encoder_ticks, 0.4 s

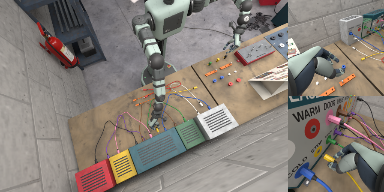R joints 95 5 -13 58 13 -6 97, 669 -394 59, 56 18 -81, 1 -98 -21, 5, tips 14 27 104, 13 50 105, 6 38 52, -8 36 47. L joints 96 97 87 123 44 -13 -50, 415 292 251, -5 -59 -81, -100 9 -1, 12, tips 12 -22 104, 13 -57 105, 6 -36 62, -8 -34 55. Torso joints 793. Base. Camera 775 -458 1092, -35 8 -93, 42 90 -8
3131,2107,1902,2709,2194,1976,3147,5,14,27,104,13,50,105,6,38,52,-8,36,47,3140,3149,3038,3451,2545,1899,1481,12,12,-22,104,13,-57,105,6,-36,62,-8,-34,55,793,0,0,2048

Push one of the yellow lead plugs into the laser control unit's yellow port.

3108,2114,1900,2650,2191,1942,3140,0,14,37,100,15,39,101,6,38,52,-8,36,46,3140,3150,3038,3451,2545,1899,1481,12,12,-22,104,13,-57,105,6,-37,62,-8,-34,55,793,0,0,2048
